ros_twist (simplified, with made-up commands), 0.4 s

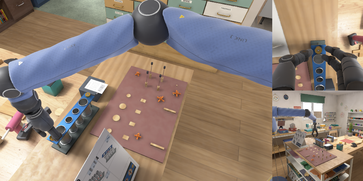R 869 173 158, 1 0 -100, 98 17 1, 32, tips 0 -26 177, 15 32 180, -15 24 178. Base. Camera 366 212 909, 41 -49 -77, -75 -66 2

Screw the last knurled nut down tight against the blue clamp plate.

twist: {linear: {x: 0.003, y: -0.005, z: 0.000}, angular: {x: -0.01, y: 0.00, z: 1.65}}
gripper: {position: 0.029}
thumb: {thumb_x: 0.000, thumb_y: 0.000, thumb_z: 0.000}
index: {index_x: 0.000, index_y: -0.004, index_z: 0.000}
middle: {middle_x: 0.000, middle_y: 0.000, middle_z: 0.000}
cmd_vel: {linear: {x: 0.000, y: 0.000}, angular: {z: 0.000}}
